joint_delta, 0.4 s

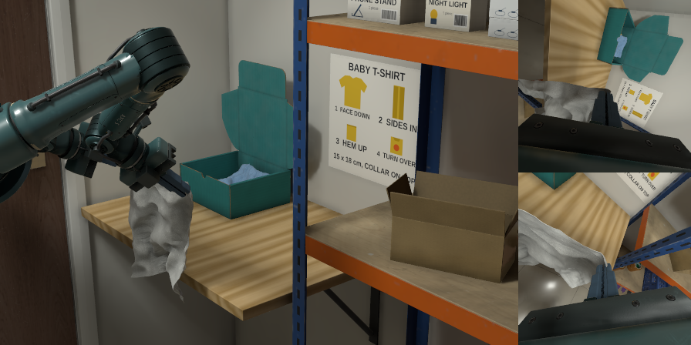R joints 119 24 -129 127 -133 71 -112, 477 -111 230, 74 -7 -67, 48 -64 60, 2. L joints 34 34 -53 135 -6 -95 153, 467 137 228, 88 5 -48, 47 6 88, 2. Torso joints 437. Base. Camera -267 -1405 754, 56 77 -31, 81 -59 -1

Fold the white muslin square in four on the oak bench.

R446488475456458475509498 L437477532446481559473498
